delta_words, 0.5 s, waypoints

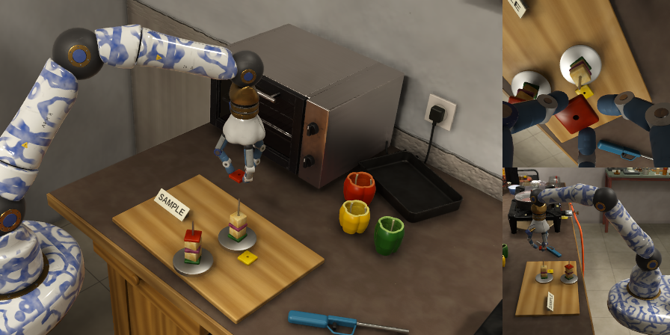R 23 844 1199, 2 100 0, 96 -2 -26, 33, tips 0 -28 146, 18 10 144, -22 13 145. Camera 1058, 3 57 82, 100 -5 0

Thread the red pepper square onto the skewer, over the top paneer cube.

R right 2 down 46 ccw 1 close 15t500503499i501501500m503496499
